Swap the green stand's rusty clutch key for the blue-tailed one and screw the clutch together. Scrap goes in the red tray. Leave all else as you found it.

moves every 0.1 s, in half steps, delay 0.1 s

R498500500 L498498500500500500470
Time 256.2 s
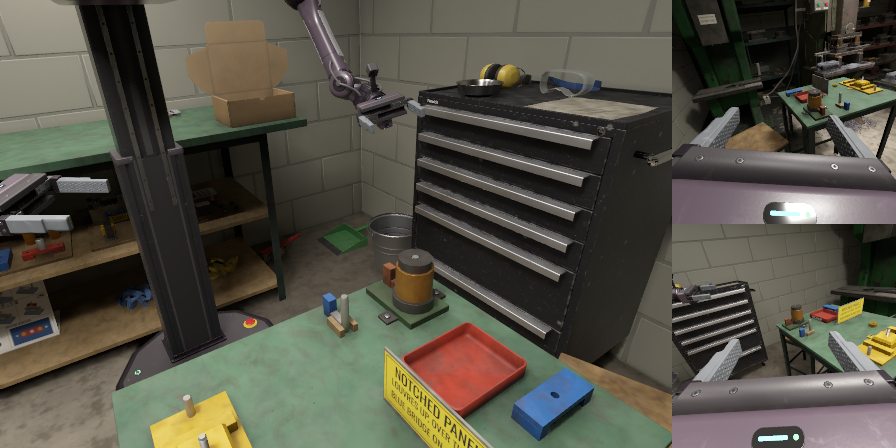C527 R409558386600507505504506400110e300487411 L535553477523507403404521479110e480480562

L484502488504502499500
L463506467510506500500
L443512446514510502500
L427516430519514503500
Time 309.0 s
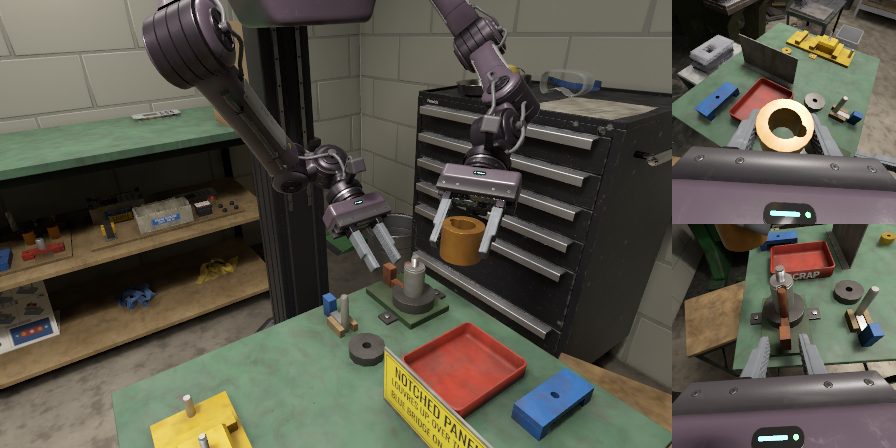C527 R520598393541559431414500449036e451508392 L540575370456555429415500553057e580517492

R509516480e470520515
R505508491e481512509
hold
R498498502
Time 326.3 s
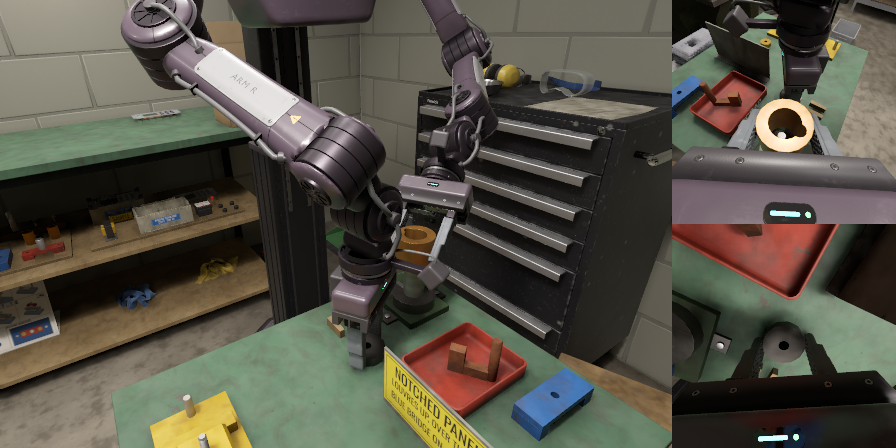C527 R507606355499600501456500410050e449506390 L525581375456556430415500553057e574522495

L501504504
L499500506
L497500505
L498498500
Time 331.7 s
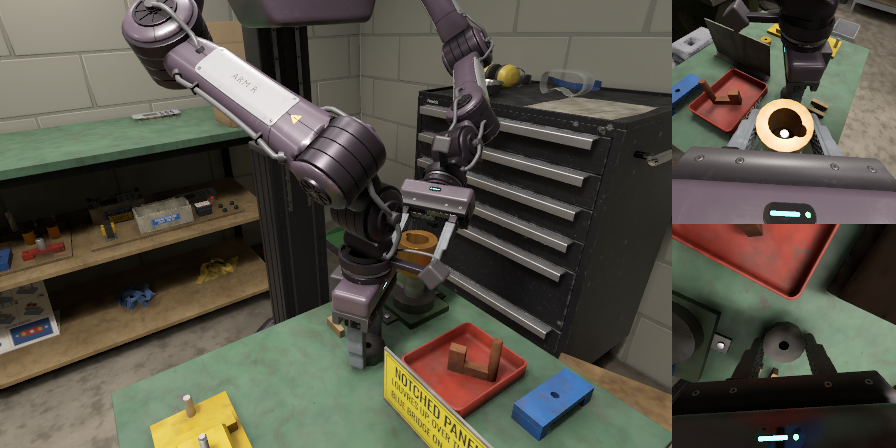C527 R507606355499600501456500410050e449505390 L525583375455556430416500554057e575521494

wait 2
L499492504
L499482504
L498480502
hold
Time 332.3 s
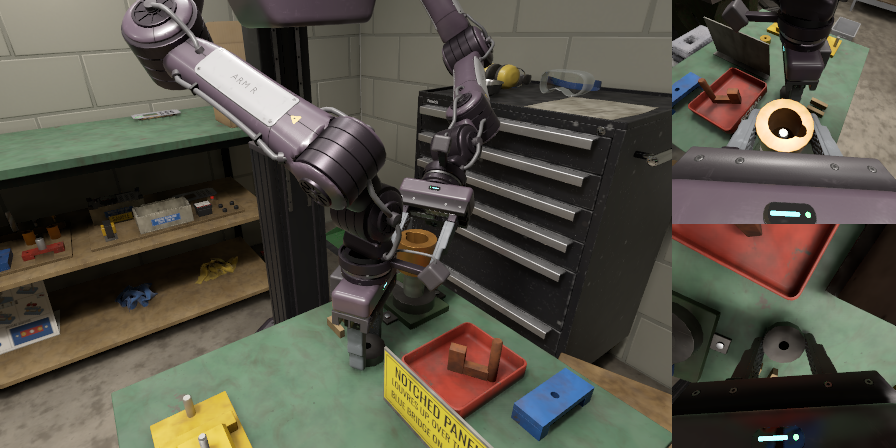C527 R507606355499600501456500410050e449506390 L525582375456557431416499554057e575521494

hold
hold
L499500504e490504498
L499504504e488506498
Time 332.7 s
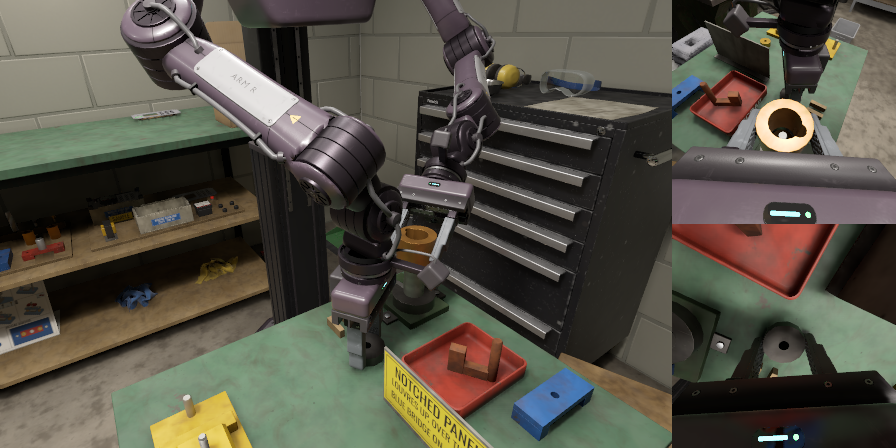C527 R507606355499600501456500410050e448505390 L525581375455557431416500554057e575521494

L497504507e493504497
L497500507e497500496
L496500503e497500492
L496498499e496500486
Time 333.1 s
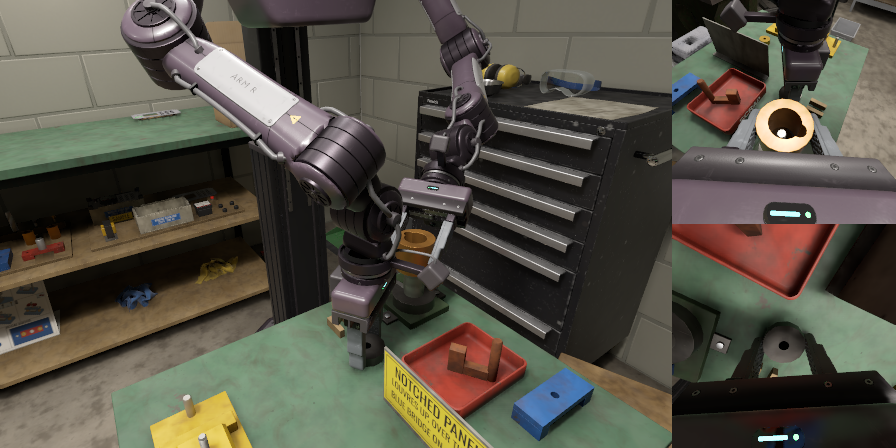C527 R507606355499600501456500410050e449505390 L525583375456557430416500554057e574522495

L502498498e498498488
L506500499e500498490
L509500505e503498495
L507500509e504498501
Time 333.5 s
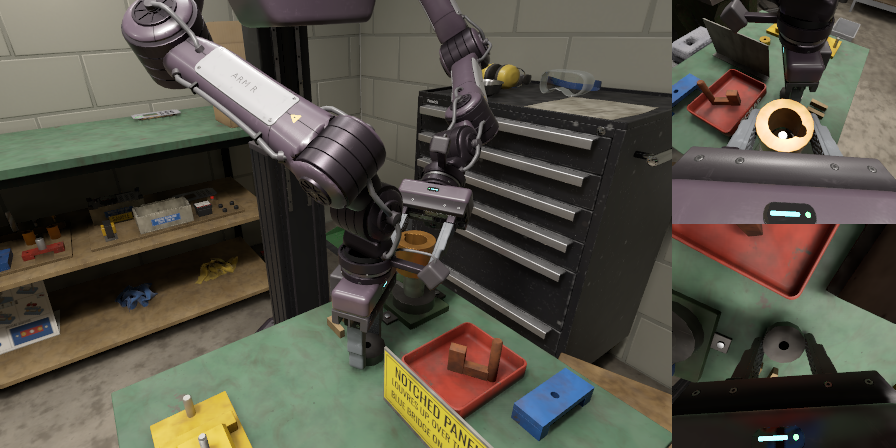C527 R507606355499600501456500410050e449505390 L525583375455556431416500554057e574522494

L501502508
L497504505
hold
hold
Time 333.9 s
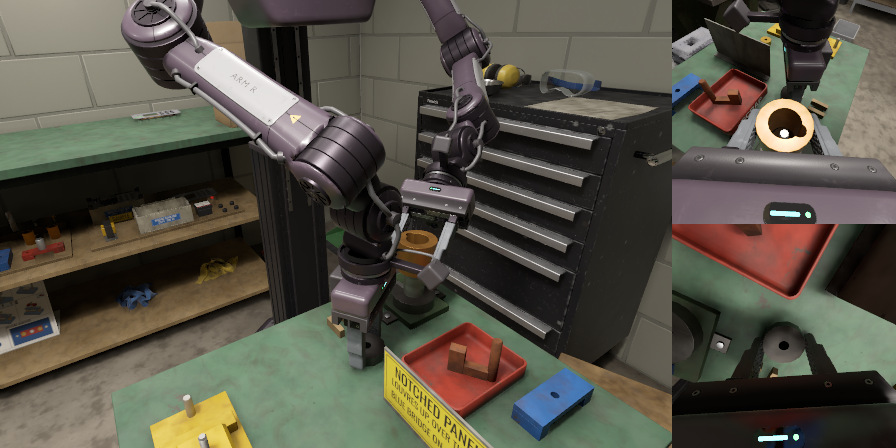C527 R507606355499600501456500410050e449505390 L525583375455556430416499554057e574522494

hold
L497492505
L497482505
L498480502
hold
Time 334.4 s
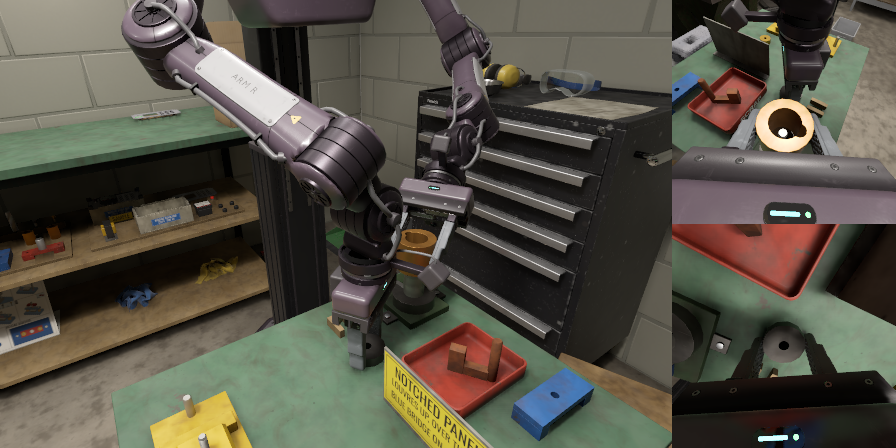C527 R507606355499600501456500410050e449505390 L525582375455557431416499554057e575522495

hold
hold
L499494504493498497500
L497496505489498496500
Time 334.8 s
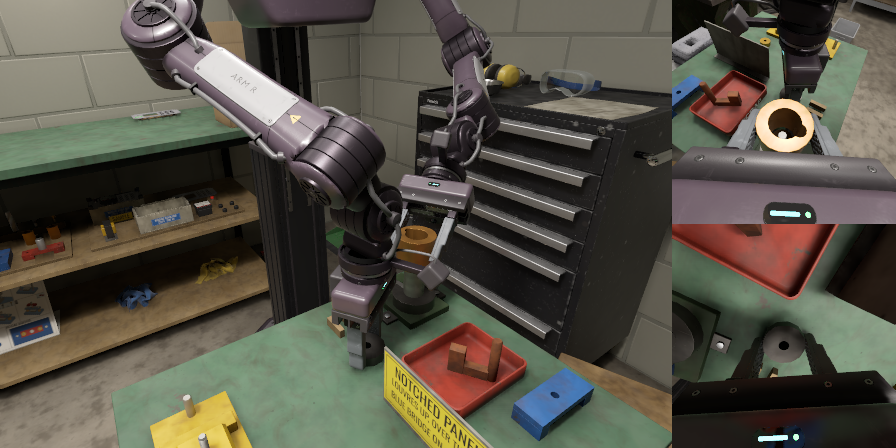C527 R507606355499600501456500410050e448505390 L525581375456556430416500554057e574522495

L497500507491500495500
L499500506493500497500
L501502504
L501504504
